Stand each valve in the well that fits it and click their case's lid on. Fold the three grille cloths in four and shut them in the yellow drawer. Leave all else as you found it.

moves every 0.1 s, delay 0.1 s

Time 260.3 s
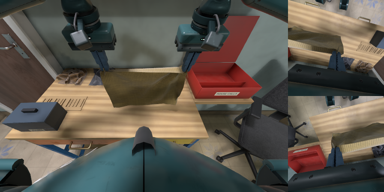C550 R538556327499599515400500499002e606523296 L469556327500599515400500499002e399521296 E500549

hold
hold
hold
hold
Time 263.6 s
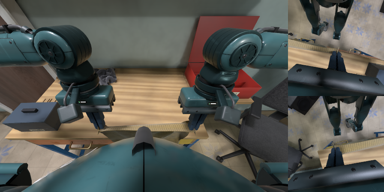C550 R538579285500598480400500499002e613530292 L469578284501598480400500499002e394530294 E500549

hold
hold
hold
hold
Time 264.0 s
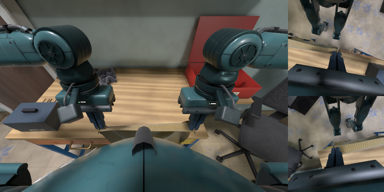C550 R538579285500598480400500499002e613530292 L469578284501598480400500499002e394530294 E500549

hold
hold
hold
hold
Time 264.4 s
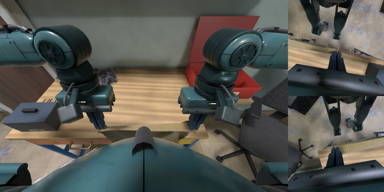C550 R538579285500598480400500499002e613530292 L469578284501598480400500499002e394530294 E500549

hold
hold
hold
hold
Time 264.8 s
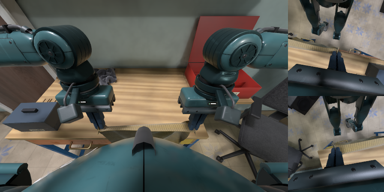C550 R538579285500598480400500499002e613530292 L469578284501598480400500499002e394530294 E500549

hold
hold
hold
hold
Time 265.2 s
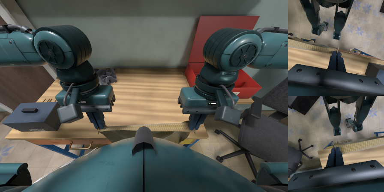C550 R538579285500598480400500499002e613530292 L469578284501598480400500499002e394530294 E500549

hold
hold
hold
hold
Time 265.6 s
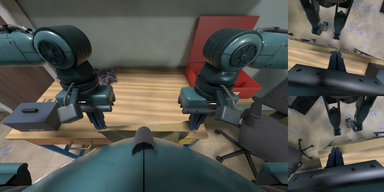C550 R538579285500598480400500499002e613530292 L469578284501598480400500499002e394530294 E500549

hold
hold
hold
hold
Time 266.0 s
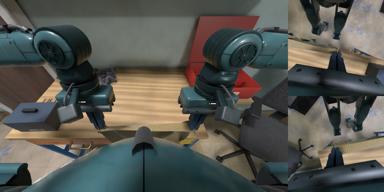C550 R538579285500598480400500499002e613530292 L469578284501598480400500499002e394530294 E500549

hold
hold
R501501501
R501502503 L499502502
R501504506501500499500 L499504506501500501500
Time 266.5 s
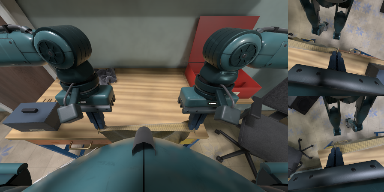C550 R538579285500598480400500499002e613530292 L469579285501598480400500499002e394530294 E500549

R501508513503500499500 L499508513503500501500
R501512521505500500500 L498511521505500501500
R501514526506500500500e501503500 L498514526506500500500
R501515529507500500500 L499515529507500500500e501505501
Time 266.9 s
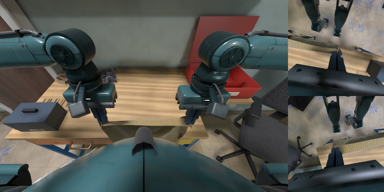C550 R538583293500599486400500499002e613532292 L469583293500599486400500498002e394532295 E500549

R500515531507500500500 L499515530507500501500e501503502
R500516530507500500500 L499515530507500501500
R500516530507500499500 L499516531507500500500
R500515531506500499500 L499515531506501500500
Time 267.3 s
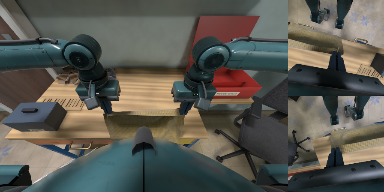C550 R538589306500600495400500499002e611534294 L469589306500600495400500498002e394534295 E500549

R500515531506500500500 L499514530506501501500
R501515531506500500500 L499514530506500501500
R501514531505500500500 L499514531505500500500
R500514531504500500500 L499514531504500500500
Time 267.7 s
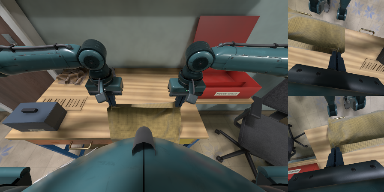C550 R538595320500600502400500499002e609537296 L469594319500600503400500499002e396537297 E500549

R500514530504500500500 L499514531504500500500
R500514531505500500500 L499514530505500500500e507504505
R500514531505500500500 L499514530505500501500e506503505
R500514531505500500500 L499513531504500501500e508503506
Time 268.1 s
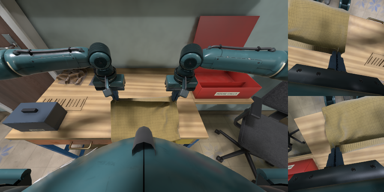C550 R538600333500600508400500499002e606540299 L468600332500600508400500499002e399540299 E500549

R500514531505500500500e492503506 L499513531504500500500
R500514531505500499500 L499513531505500500500
R500512531506500499500 L499513531506500500500
R501513531507500500500 L499512532508500500500
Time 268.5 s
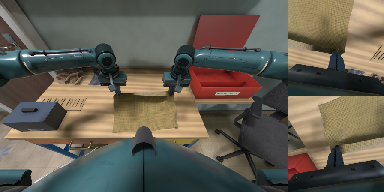C549 R534598344500599515400500499002e599534300 L465598343500599514400500499002e399535300 E500549

R501512533509500500500 L500511533510500500500
R500511533511500500500 L500511533511500501500
R500511533512500500500 L499511533511500501500
R500510533512500500500 L499510533511500500500e506504503
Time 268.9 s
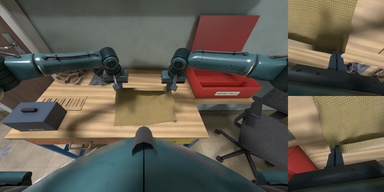C549 R534602358500596529400500499002e596538302 L465602357499596528400500499002e402538302 E500549

R500509531511500500500 L499509531511500500500e506503503
R500508527509500500500 L499507527510500500500
R500507519507500500500 L500506519507500500500
R500504511 L500503511504500500500
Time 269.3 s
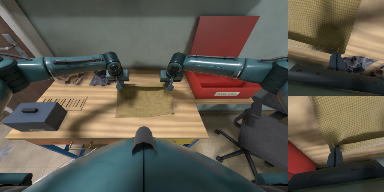C550 R537613371500591541400500499002e596548305 L468613371500591541400500499002e408547305 E500549

R500502504502500500500
L500501501
hold
R501501500
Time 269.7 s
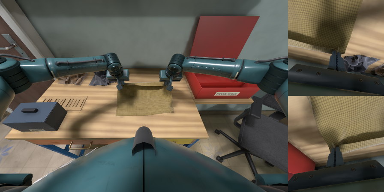C550 R537613372500591542400500499002e596548305 L468613372499591542400500498002e409548305 E500549

hold
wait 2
R501500501
hold
R501500500
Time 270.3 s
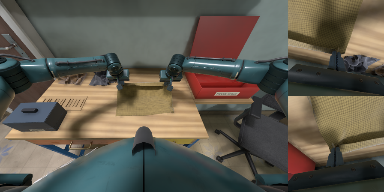C550 R538614372500591542400500499002e596548305 L468613372500591542400500499002e409548305 E500549

hold
hold
R501498497 L500498496
R502496492 L501496491
R504493487 L503493485
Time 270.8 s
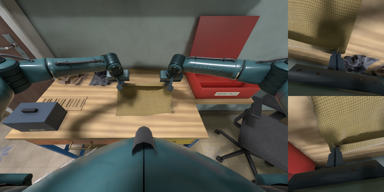C550 R538613371500591542400500499002e597548304 L468613370500591542400500499002e408547305 E500549

R505491483e511492494 L503492480
R505490481 L504491478
R506491480 L504491477500500501500
R505495480 L504494477
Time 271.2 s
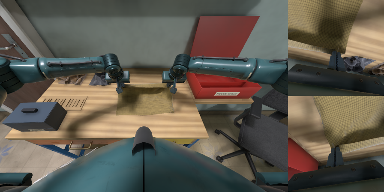C550 R540609363500591543400500499002e603545301 L470609361500591542400500499002e405545303 E500549

R504499480 L503498478e495497497
R504505480 L502504478500500500500e495499497
R504509480 L502510478e495502497
R504511480 L503512478
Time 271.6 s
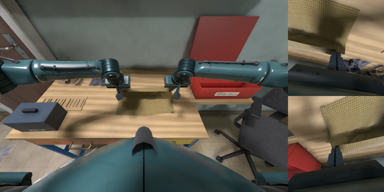C549 R541611354500591542400500499002e607546298 L472610351500590543400500499002e403546302 E500549

R503510481 L503511477
R503512480 L502512477
R503512480 L502512478
R504511480 L503512478
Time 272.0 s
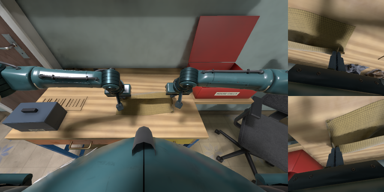C550 R542615346500591542400500499002e610548295 L473615341500590543400500499002e402548301 E500549

R504511481e507502494 L503512479
R505512481 L503513479
R504511481500500500500 L503514480e503506501
R503512483 L500513482
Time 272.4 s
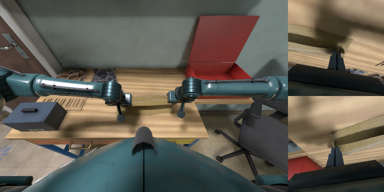C550 R544619337499591542400500499002e613550292 L475620332500590543400500499002e402552301 E500549

R501513486 L496513485
R496516492 L495515491
R493517499 L496517498
R495514502 L499515501
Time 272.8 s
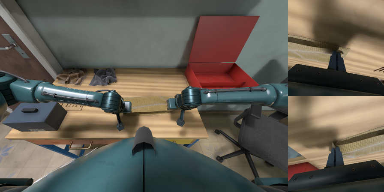C550 R542626334499591542400500499002e612554293 L473626328500591542400500499002e401555300 E500549

R498509503 L502510502
R499505502 L503505501
hold
hold
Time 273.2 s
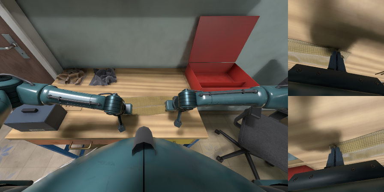C550 R542628334500591542400500499002e611555293 L474629328499591542400500499002e403557300 E500549

L500500500
hold
hold
R499499500
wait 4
R499503499 L498501501
R499505497 L496503502
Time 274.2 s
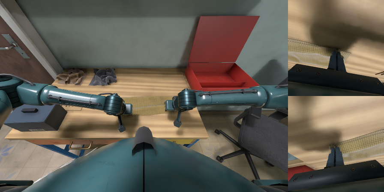C550 R542628334500591542400500499002e611555294 L474629328499591542400500499002e402557300 E500549

hold
hold
R500500500 L500500500
hold
R500500500500500500510 L500500500500500500510
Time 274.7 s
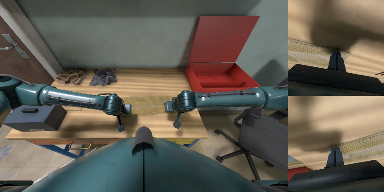C550 R541629334500591542400500499002e610556294 L473630329499591542400500499002e402557300 E500549

R500500500500500500506 L500500500500500500507
R500500500500500500507 L500500500500500500507
hold
hold
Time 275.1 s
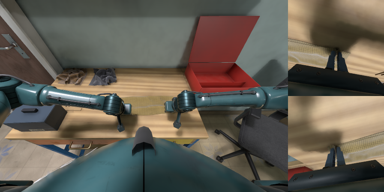C550 R541629334500591542400500499012e611556294 L473630329499591542400500499016e402557300 E500549

hold
R500500500500500500507 L500500500500500500508
hold
R500500500500500500505 L500500500500500500508
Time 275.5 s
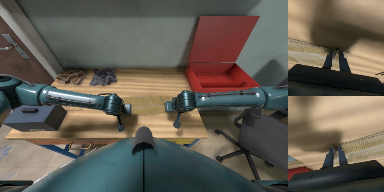C550 R541629334500591542400500499018e611556294 L473630329499591542400500499024e402557300 E500549

hold
hold
hold
R500498500 L500498500
R500495500 L500495500
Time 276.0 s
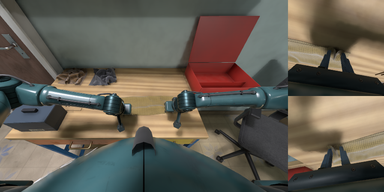C550 R541629334500591542400500499024e611556294 L473630329499591542400500499032e402557300 E500549

R502488500 L498489501
R505481500 L496483502
R510475500e511483492 L491478503e490483497
R516472499e514481488 L486475505
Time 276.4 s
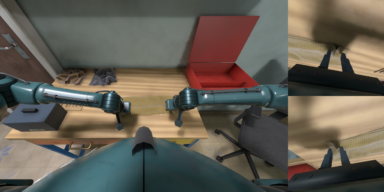C550 R543623333500591542400500499024e613551292 L472624329500591542400500499032e399553299 E500549

R522471499 L480474508
R526471499 L476475509
R528473499 L474478510
R528474499 L474479510
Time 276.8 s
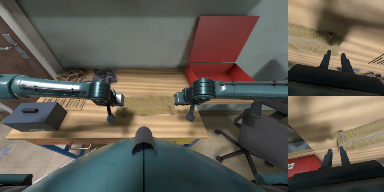C550 R553610333499591542400500499024e622545282 L463614333500591542400500499032e390546292 E500549

R524479499 L478482508
R518484499 L483486506
R512490500 L490492504
R506495500 L495496502
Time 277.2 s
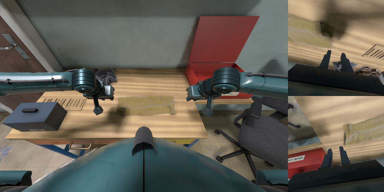C550 R562602333499590543400500499024e628542273 L454606336500591542400500499032e385543286 E500549

R502498500
L499499501
hold
hold
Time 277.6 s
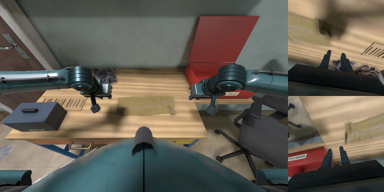C550 R563601333499591542400500499024e628542273 L453606336499591542400500499032e385542286 E500549

L500498501
L499493502
L498485503
L497477504
L497470506
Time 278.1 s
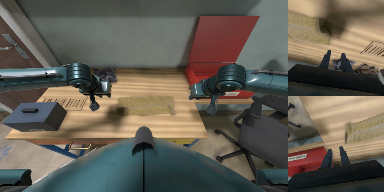C550 R563601333500591542400500499024e628542273 L453601337499591542400500499032e384540285 E500549

L496466508e499483497
L496468507
L497473506
L498482504
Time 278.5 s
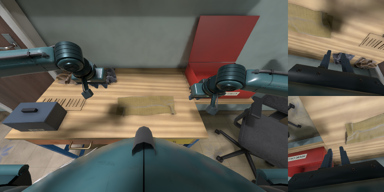C550 R563601333500591542400500499024e628542273 L451587340500591542400500499032e384534284 E500549

L499490503
hold
L500499500
hold
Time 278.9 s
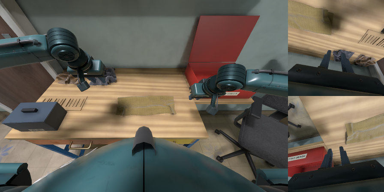C550 R563601333500591542400500499024e628542273 L451583341499591542400500499032e384533284 E500549

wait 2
B500502500
B500506500
R500500500 B500510500
L499500500 B500514500
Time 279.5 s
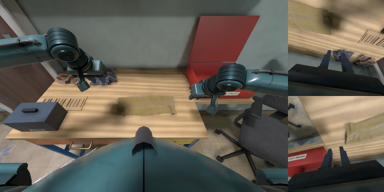C550 R562601333499591542400500499024e626542273 L449583341499591542400500499032e382533284 E500549

B500517500
B500521501
B500524501
B500528501
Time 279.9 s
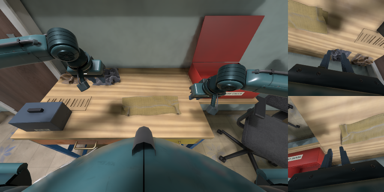C548 R559595332499591542400500498024e623537273 L446578340499591542400500498032e378528282 E500549

B500530500
B500532500
B500534500
B500536501
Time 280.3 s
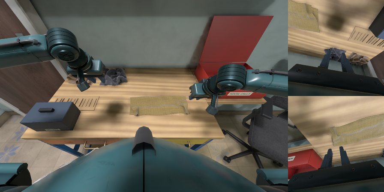C549 R559595332499591542400500499024e622536272 L446578340499591542400500499032e378527283 E500549

B500537501
B500538501
B500538501
B500538501
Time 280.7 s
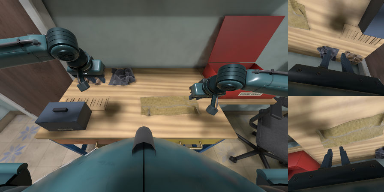C549 R557595331500591542400500500024e619537270 L444578340500591542400500500032e375528284 E500549

B500538500
B500537500
B500536501
B500534501
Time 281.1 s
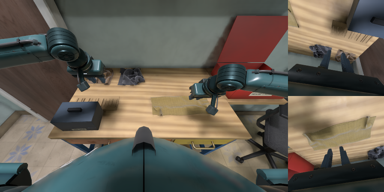C549 R560591330500591542400500500024e623532270 L448573339500591542400500499032e379523282 E500549

B500531500
B500529500
B500526501
B500523501
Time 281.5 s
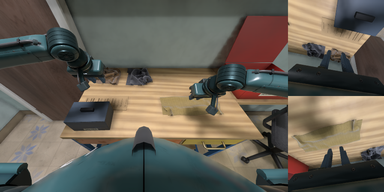C549 R557596332500591542400500499024e621538272 L445579341500591542400500499032e377529284 E500549

B500520500
B500516500
B500512500
B500509500
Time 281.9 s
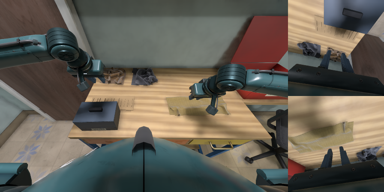C549 R563598331500591542400500500024e627540270 L451581341500591542400500500032e383531284 E500549

hold
hold
hold
hold
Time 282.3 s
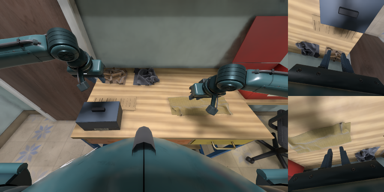C549 R561595331499591542400500499024e627536272 L449577340499591542400500498032e382527282 E500549

hold
R498501501499500500500
R496504502498500500503
R490509504496500500500
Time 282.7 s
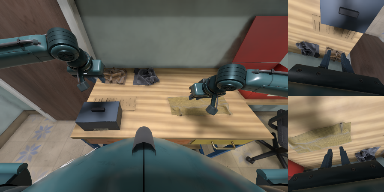C549 R561595332499591542400500499024e626536273 L449577340499591542400500498032e382527282 E500549

R485515506493500500505
R479521508489500500500
R475526510487500500507
R475530510486500500500
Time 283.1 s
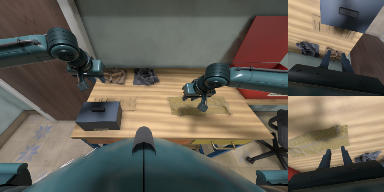C549 R553603335499596530400500499036e617538286 L449577340499591542400500498032e382527282 E500549

R478531510486500500505
R484527507488500500500
R490522505490500500500
R495515503494500500500e487505510
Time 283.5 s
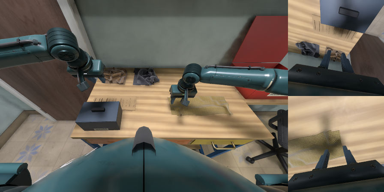C549 R545615338500599510400500499044e606544296 L449577340499591542400500498032e382527282 E500549

R498508502497500500500e494500505
R499502501
hold
R500500500
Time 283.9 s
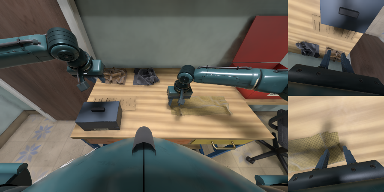C549 R544618339500600506400500499044e605544297 L449577340499591542400500498032e382527282 E500549

hold
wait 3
R501500500
hold
hold
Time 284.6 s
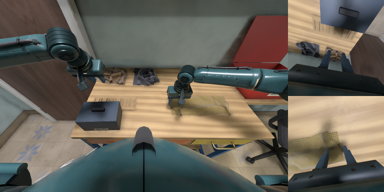C549 R544618339500600506400500499044e605544297 L449577340499591542400500498032e382527282 E500549

hold
R502503499499500499500 Le499497500
R504507497498500498496
R504513497498500498500
R504517497498500497500
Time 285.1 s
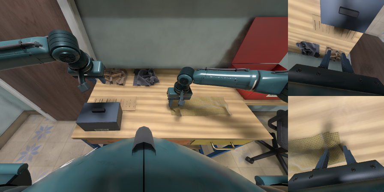C549 R545622338501600504400502499040e604546297 L449579340499591542400500498032e382528282 E500549

R503514498
R501510499
R500505500
hold
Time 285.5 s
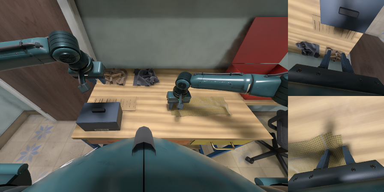C549 R546627338504600503400504499040e603547298 L449579339499591542400500498032e382528282 E500549

hold
R500503500500500500495
hold
hold
R501503499
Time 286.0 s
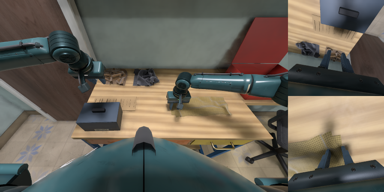C549 R546627338503600504400503499035e603548298 L449579340499591542400500498032e382528282 E500549

R501503499499500500495
hold
hold
R502503500500501499500
R502503500500501499495
